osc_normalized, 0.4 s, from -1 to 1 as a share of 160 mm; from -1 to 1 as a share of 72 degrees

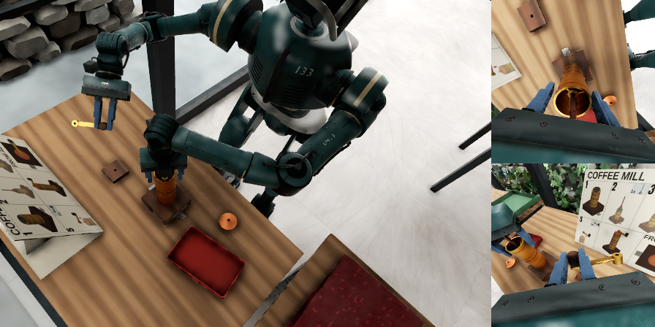R 506 -274 1002, 68 48 -56, 59 -81 1, 20. L 487 -76 941, 1 0 -100, -76 65 0, 69. Base. Camera 769 242 1754, -49 -19 -85, -60 78 17

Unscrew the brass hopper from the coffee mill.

[0.000, 0.000, 0.000, 0.000, 0.000, 0.000, 1.00, 0.000, 0.002, -0.001, 0.007, 0.004, -0.630, -0.26, 0.000, 0.000, 0.000]
